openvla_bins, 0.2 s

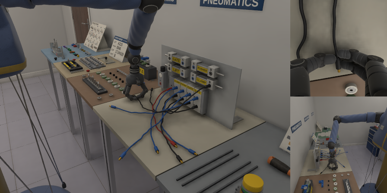R -59 13 1437, 1 88 48, -96 14 -23, 6, tips 0 -17 158, 15 6 159, -15 15 160. Base. Camera 639, -3 -90 -43

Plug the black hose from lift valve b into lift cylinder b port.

129 113 121 128 141 134 0 128 126 129 128 130 130 128 130 128 128 128 128
